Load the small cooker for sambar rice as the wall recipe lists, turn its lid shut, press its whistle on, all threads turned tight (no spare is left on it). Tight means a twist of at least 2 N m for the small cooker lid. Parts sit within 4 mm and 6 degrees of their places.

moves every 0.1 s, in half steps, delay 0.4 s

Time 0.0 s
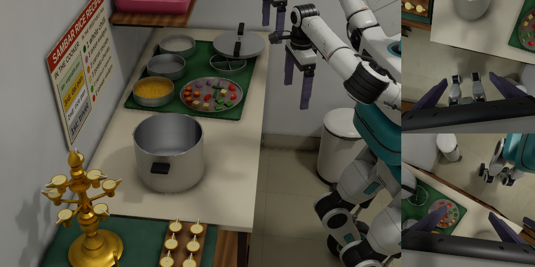C538 R559707653500600500521500402128e615662697 L569721577500600500479500598128e596666508

hold
B500500495
B500500482
R501500502 B500500465
L501500502 B500500450
L501500504 B500500440
R503500501 B500500436
B500500437
B500500443
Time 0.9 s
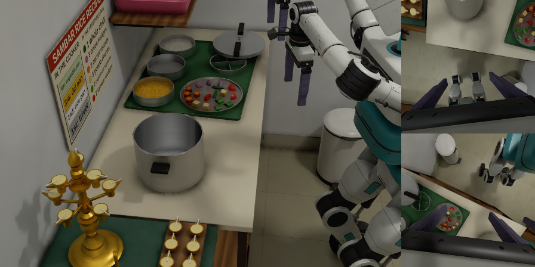C538 R564706661500600500513500401128e621662700 L569721584500600500487500599128e592666512

B500500454
B500500468
R497500499 B500500485
L499500498 B507500491
R497500497 L497500497 B521500482
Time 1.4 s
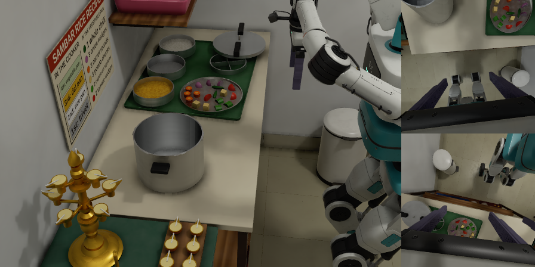C538 R586707681500600500490500400128e651662707 L573721606500600500510500600128e578666530

R496502501 B537499467
L495504504 B547498457
B548498456
B541499462
B528499474
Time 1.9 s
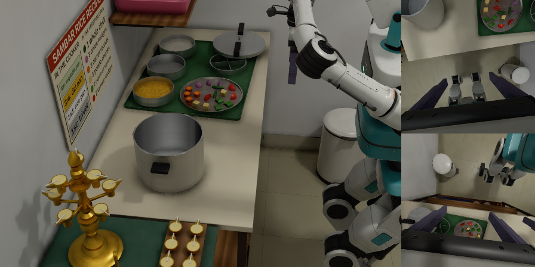C538 R589706687500600500482500402128e657662707 L570721614499600500518500598128e571666538

B511499489
R501498497 L503498497 B502500506
R503496497 B503500523
R497498497 B508500538
L494502500 B512501550
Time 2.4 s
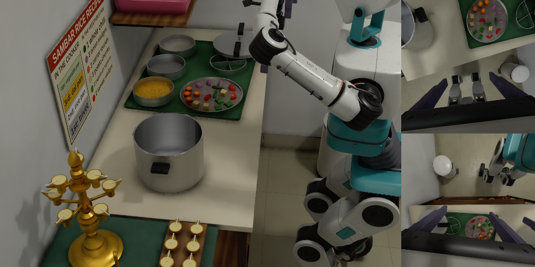C538 R582707702500600500469500405128e654662712 L553722631500600500531500595128e543666557

R497502499 B515501560
B517501566
R497500499 B518501569
B517501569
B516501564
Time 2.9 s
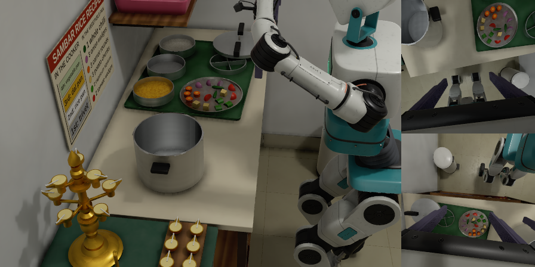C538 R564707695500600500482500402128e637662714 L545721621500600500518500598128e543666548

B514501556
B511500545
B508500532
R503500503 B504500517
hold
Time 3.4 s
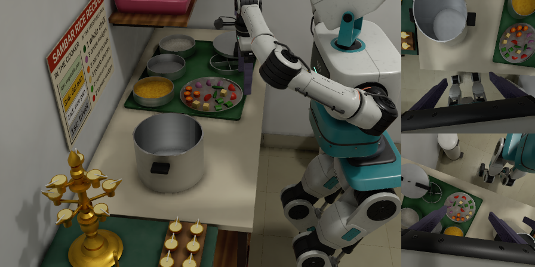C538 R529706674500600500507500400128e595661711 L530721597500600500493500600128e547666527

R503500503
L501500502
hold
hold
hold
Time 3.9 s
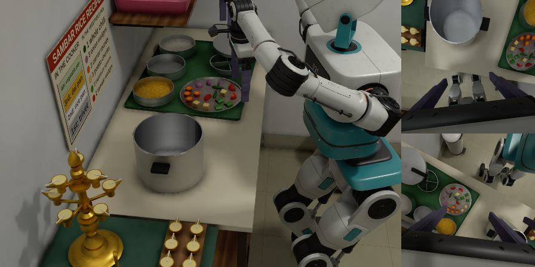C538 R520707666500600500516500401128e578661707 L527721589500600500484500599128e550666519

hold
R508526544500524500460 L504520455
R515552586500546500460e537566549 L507540410
R519560597500552500460e550562545 L509546396
R519558597502552499500e552548531 L510544400
R517554593502548499460e545554528 L510540406
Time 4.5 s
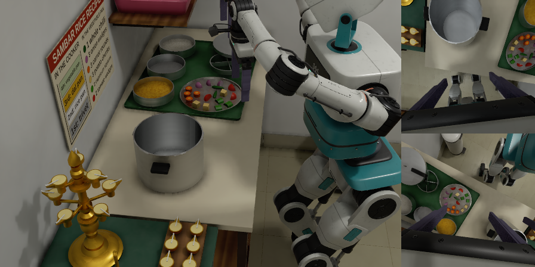C538 R520707667500600500513500401128e579662707 L527722589500600500485500599128e550666519

R515550586502544499460e540546521 L507538412
R515550586502546499462e553498502 L507538412
R518552595504550499500e562468490 L508542403
R521552605504554499500e553472489 L509544396
R520554607502554499500 L509544396
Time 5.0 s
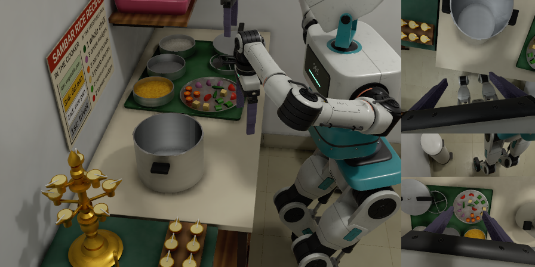C538 R525723693500600499466499406088e591679718 L530734561500600501485499599128e554673493

R518556608502552499500 L509546396
R517556606503552501500 L509546396e568532438
R517556604503554501500 L509544398
R519556603502554499500 L508542403
R518560601502554499500 L506538416
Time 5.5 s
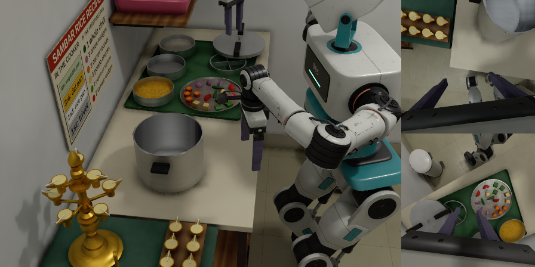C538 R530738720500600499426499433050e604676718 L532746534500600501485499599128e568683470

R515564598502556499500 L505526437
R514568594502554499500 L503514463
R513570586502552499500 L500506485
R508558565503542501500
R503532535503522501500 L500500500
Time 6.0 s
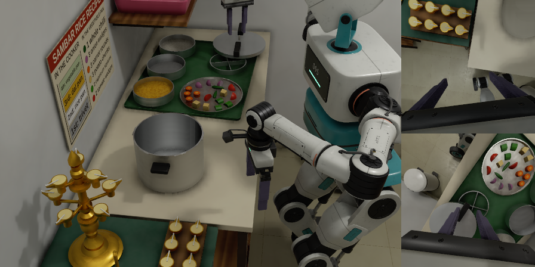C538 R535754748500600499402500479050e604679719 L534758508500600501485499599128e587693456

R500510513502508499500
R499502503
hold
hold
R500516494
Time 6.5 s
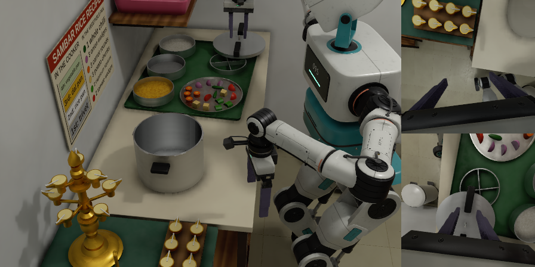C538 R537768765500600500401500515050e596687721 L535759505500600500485500599128e590694454

R499532490502500499500
R499540492
R501542496
R501536497
R500528500
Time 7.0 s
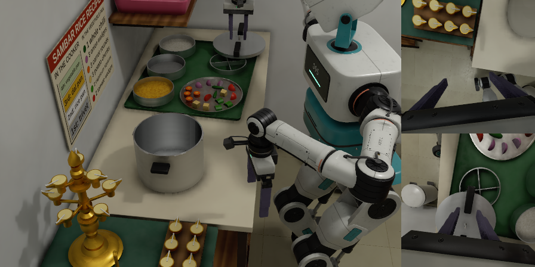C538 R537770765500600500401500515050e596687721 L535759505500600500484500599128e590694454

R500516500
hold
hold
R500498500500500500460
R500500500500500500460
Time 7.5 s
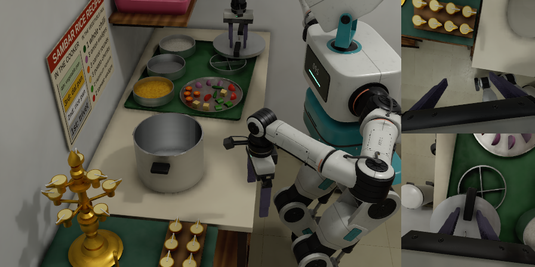C538 R537780764500600501401500515050e595689721 L535759505500600500484500599128e590694454

R500500500500500500460
R500500500500500500460
R500500500500500500474
hold
hold
hold
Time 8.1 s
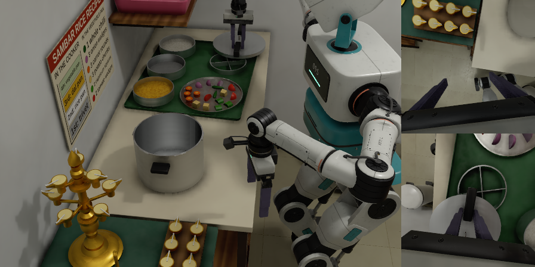C538 R537780764500600501401500515026e595689721 L535759505500600500484500599128e590694454

R499472490
R500448473
R499454437
R499478399504496499500
R499496380502488499500e534464487
R499500379500478500500
R499502379500472500500
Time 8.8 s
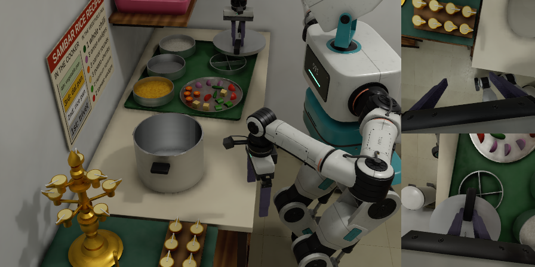C538 R537774759500600500401500515026e597686721 L535759505500600500484500599128e590694454

R499502380500470500500
R499502380500470500500
R497500381500470500500
R497500379500468500500
R499502379500468500500
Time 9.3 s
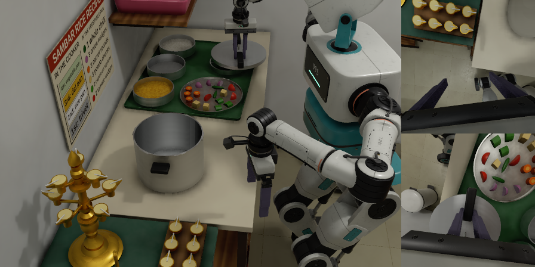C538 R537774726500600501400501497026e605677718 L535759505500600500484500599128e590695454

R499502380500468500500e467536515
R497500381500466500500
R497500379499466503500
R499500379498468501500
R498500383500468500500
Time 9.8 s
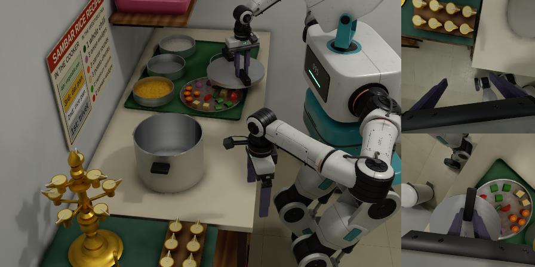C538 R537775693501600501405501468026e601677718 L535759505500600500484500599128e590695454

R499502385500466500500e399654480
R498502383499466503500e389640448
R497500379499464503500e381614423
R501502378498464501500e381570410
R499502379500462500500e383526410
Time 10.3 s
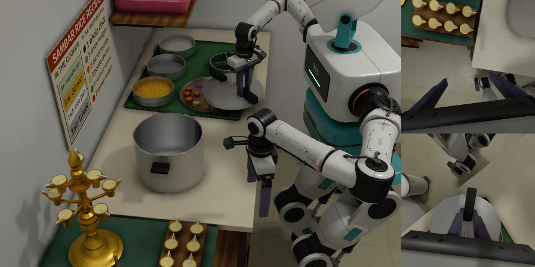C538 R536776660501600501420501440026e582703721 L535759505500600500484500599128e590694454

R499506379499460503500e391496405
R500512382499460503500e404478405
R501528407499466503500e432480421
R500544435499472503500e465504444
R502540466499482503500e489518472
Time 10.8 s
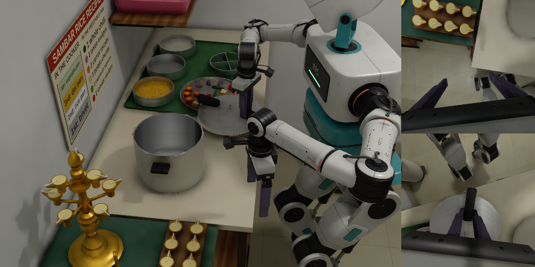C538 R536778626501600500446501416026e550729701 L535759505500600500484500599128e590694454

R501528489498494501520e501514491
R500514500
R501504502501502502500
hold
hold
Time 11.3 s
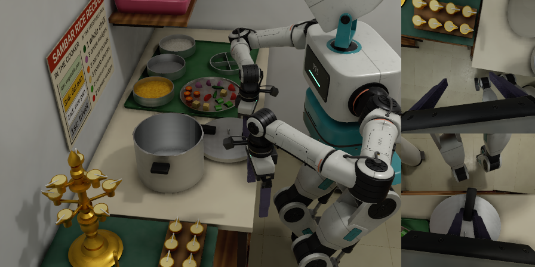C538 R536787608500600500470500405026e535728682 L535759505500600500485500599128e590694454

hold
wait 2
R498466507498508501480
R493434517495520504500
R482434542492538509500
R472452564491556511500
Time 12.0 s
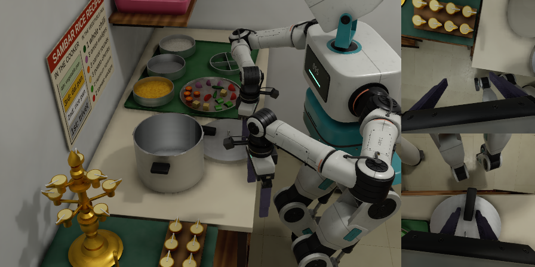C538 R536788608499600500469500405046e535729682 L535759505500600500484500599128e590695454

R467468580490564514500
R463480588488564514500
R459488593488562514500
R458494598488562514500
R461496601490564514500
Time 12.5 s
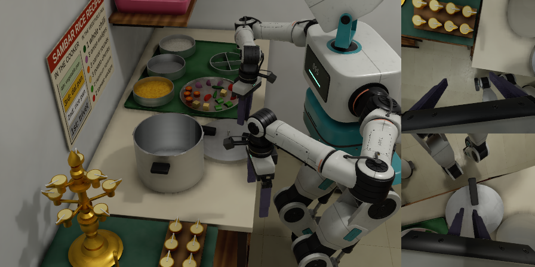C538 R531774619491599495439491421026e540722693 L535759505500600500484500599128e590695454

R464498602490564514500
R466500603488564516500
R469498605488564516500
R472498603490562514500
R474498603490562514500
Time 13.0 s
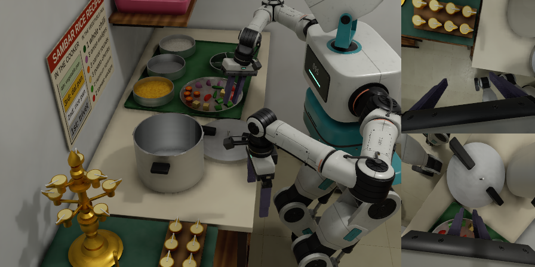C538 R521772646474596495408473473026e567712716 L535759505500600500484500599128e590695454

R479498604488564514500e564470504
R485498602488564514500e552476500
R489496596488564516500
R493498595490564514500
R496496592490564514500
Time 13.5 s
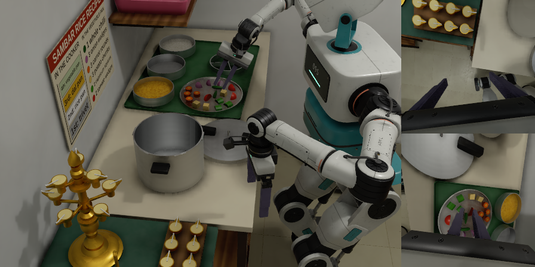C538 R512772674460592505414461533026e591698722 L535759505500600500484500599128e590695454

R500496590488564516500
R503496587488564516500
R506498584490564514500
R509502581490564514500
R513504578488564514500
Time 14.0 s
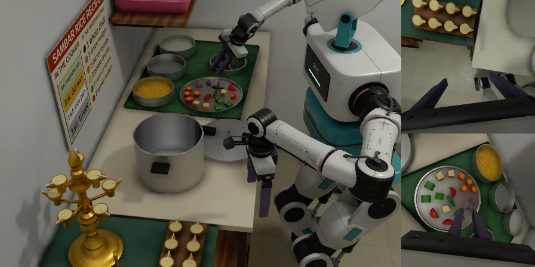C538 R510771701455587521457458580026e603693722 L535759505500600500484500599128e590694454

R516506575488564514500e504510501
R518508574490564514500
R518512570490564514500
R520514567488564514500
R520520563488564514500
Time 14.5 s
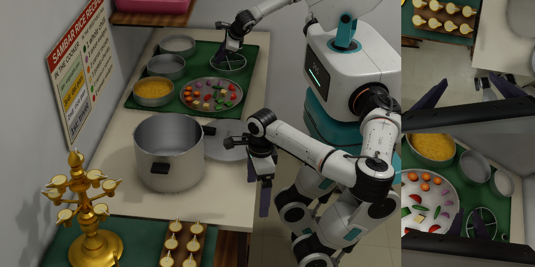C538 R512771724461584538518467593026e606692722 L535759505500600500484500599128e590694454

R522524560490564514500
R523528558490562516500
R522532556490562516500
R522536554488564514500
R522536550487560513500
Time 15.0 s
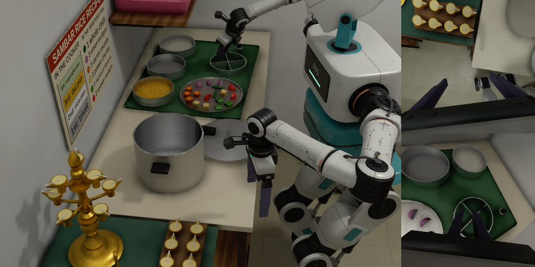C538 R518775743477585547573483567026e605694722 L535759505500600500484500599128e590695454

R514524531494540508500
R504510511499516504500
R501502504501504502500
hold
hold
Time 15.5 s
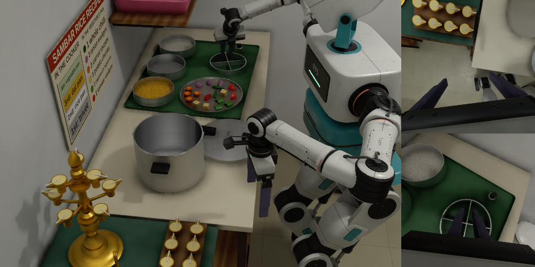C538 R524784758493588547599499516026e599697723 L535759505500600500484500599128e590695454

hold
R500516500
R500532500
R499534498
R499524498
R500512500
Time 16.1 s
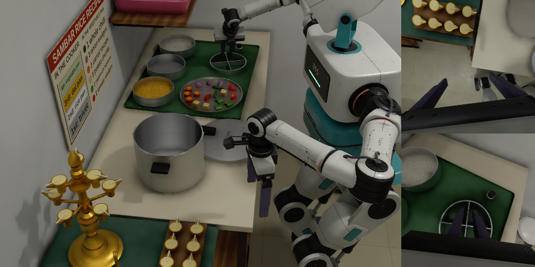C538 R524785759494588547599500512026e598698723 L535759505500600500484500599128e590695454

R500504500
hold
R500500500500500500474
hold
hold
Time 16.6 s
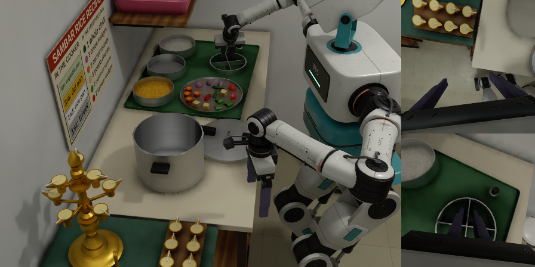C538 R524792758494588547599500512026e595699723 L535759505500600500484500599128e590695454

hold
hold
hold
hold
hold
R494466487500498500500
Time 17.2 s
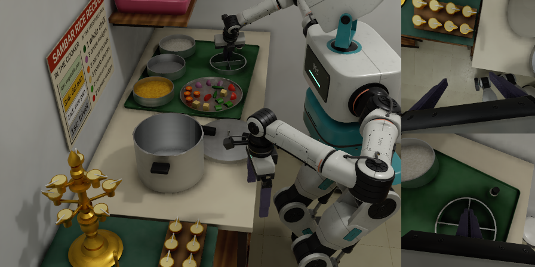C538 R524792759494588547599500512002e595699723 L535759505500600500484500599128e590695454

R486432469500496500500e517498501
R477424440500490500500e513502500
R463436413500484500500
R459450398499482498500
R456458390499480498500
R457466388500478500500
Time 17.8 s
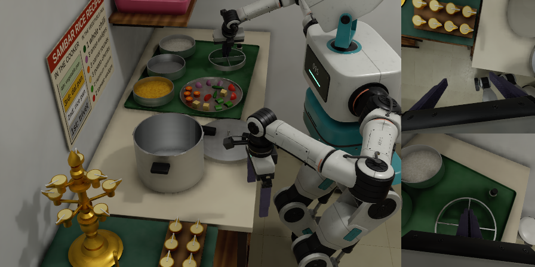C538 R522783753493588547599500515002e597699723 L535759505500600500484500599128e590694454

R457470388498478501500
R457472386498480501500
R459474385500480500500
R458476383500478500500
R458476383497478499500
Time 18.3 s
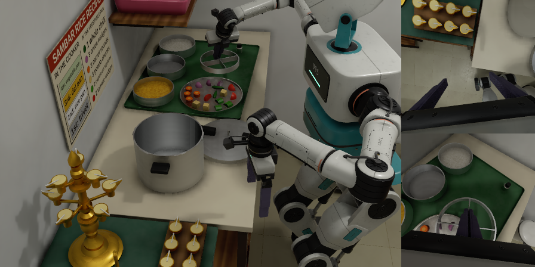C538 R511770724484588545594500534002e591701723 L535759505500600500484500599128e590695454

R459476385497478499500e414516467
R459476385500478500500e414510461
R459474385500478500500
R458474383498478501500
R458474383498478501500e416496435
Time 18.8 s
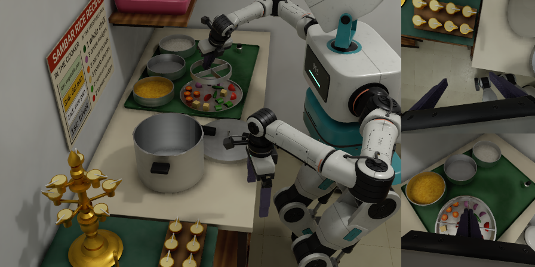C538 R499763692476588540585500552002e571708718 L535759505500600500484500599128e590694454

R459474385500478500500e425474436
R459474385500478500500e430458432
R458474383498478501500e439454427 Le500504500
R458472383498476501500e445458421
R460472383498476501500e453458419
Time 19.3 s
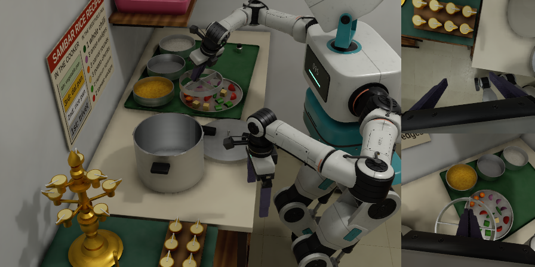C538 R488756659468588534572499569002e547710703 L535759505500600500484500599128e590694454

R461474385499476503500e458470415
R459474385499476503500e463482413
R458478383498474501500e472482412
R459480381498474501500
R459484381498472501500
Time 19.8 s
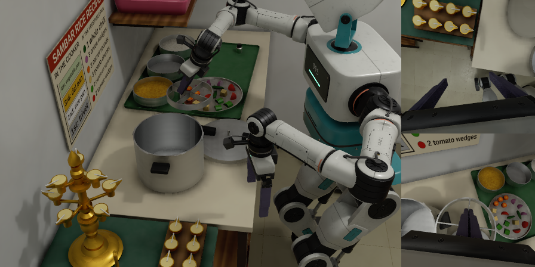C538 R476749627462588527556499583002e530698681 L535759505500600500484500599128e590695454

R457492381499470503500
R460510389499470503500
R465526404498470501500
R479522442498480501500
R491512480498490501500
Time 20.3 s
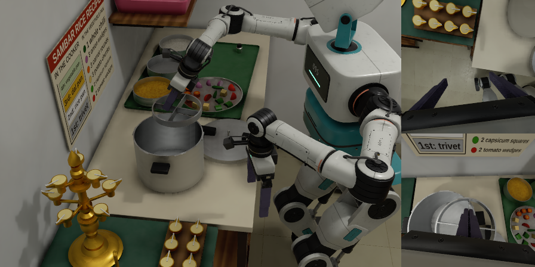C538 R465744594456589516533499594002e522693655 L535759505500600500484500599128e590695454

hold
R499500503500500500500
R500500500
hold
hold
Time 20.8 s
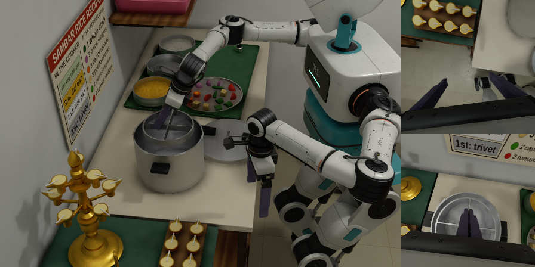C538 R459748577454588507515500599002e522695639 L535759505500600500485500599128e590695454

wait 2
R499528503
R496558506
R497576503
R500580500500498500500
R502584499
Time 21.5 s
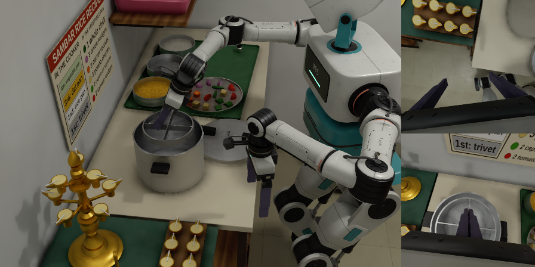C538 R459749577454588507516500599002e522696639 L535759505500600500484500599128e590695454

R500584500
R500582500
R502580499
R502570499
R502556499
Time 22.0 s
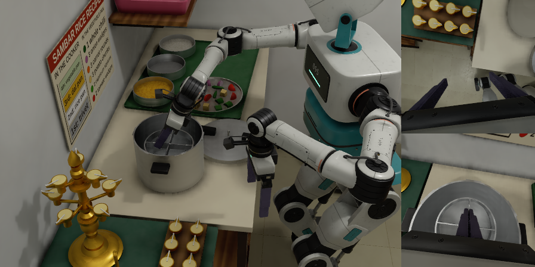C538 R458771578454588508515500599002e521706640 L535759505500600500484500599128e590695454

R500538500
R500522500500500500518
hold
hold
R500500500
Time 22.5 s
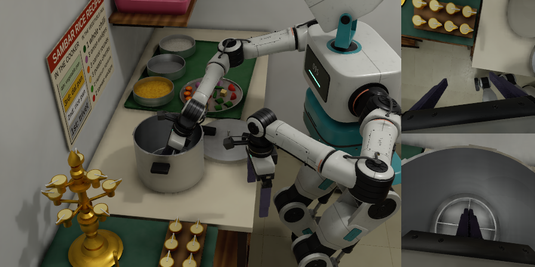C538 R458790577454588507515500599002e522716639 L535759505500600500484500599128e590695454

hold
hold
hold
hold
R501466502
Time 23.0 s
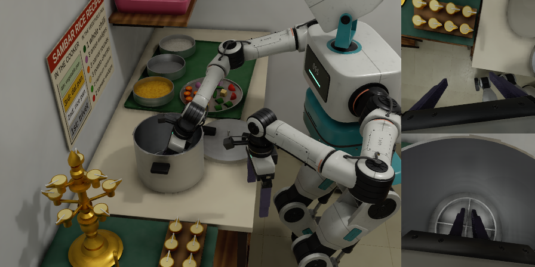C538 R458792577454588507515500599020e522718638 L535759505500600500484500599128e590695454

R501430502
R500404500
R500396500
R498390501
R501390504500502500504
R504398520501506502500
R509410541502510506500
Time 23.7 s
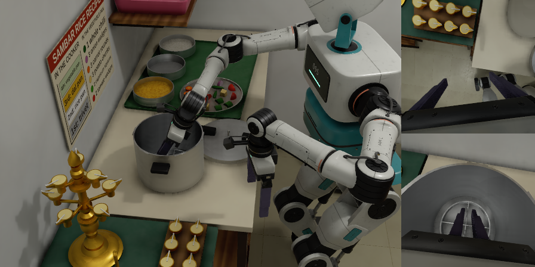C538 R458779577453588507515500599020e521711640 L535759505500600500484500599128e590695454

R520434574506518511500
R529460602506522513500
R533486615506522511500
R536504619505520509500e518496595
R538520616505516509500
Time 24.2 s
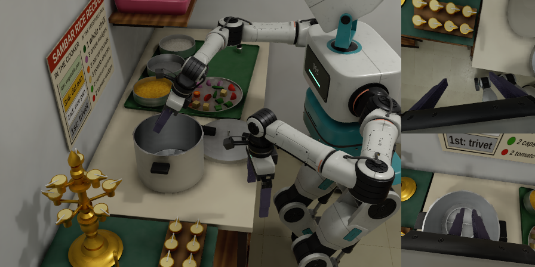C538 R459750582452587509519500598024e521697644 L535759505500600500484500599128e590695454

R535530615504514507500
R532538614503512503500
R530540612503510503500
R527540611503508503500
R525542610501506502500
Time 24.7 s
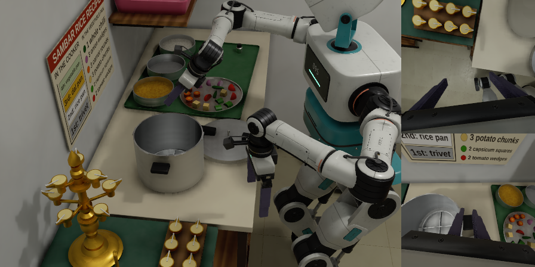C538 R468746612445580522537499593024e525695669 L535759505500600500484500599128e590694454

R521542611501506502500e571514584
R517542610503504501500e575512575 Le502496499
R510538610503504501500e576514566
R509536613
R505534614500502500500
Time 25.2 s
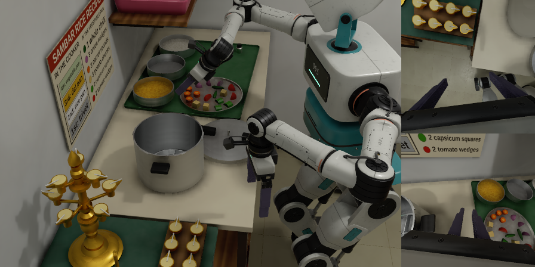C538 R476756643444578528544500590024e539701695 L535759505500600500484500599128e590694454

R500532616501502502500
R495530615
R491526616501502502500
R487522616501504502500
R482518615
